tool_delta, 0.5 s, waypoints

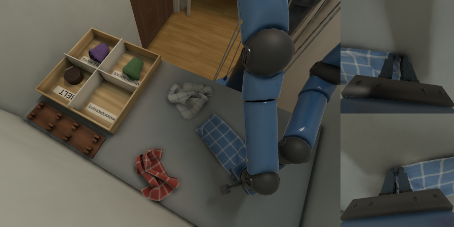R 228 718 20, 2 100 6, -54 -5 84, 13. L 313 718 85, -6 100 1, 54 4 -84, 23. Base. Camera 731, -4 93 37, 100 4 0

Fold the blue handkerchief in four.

R501502504500500500494 L500491502500500500484 B500500500
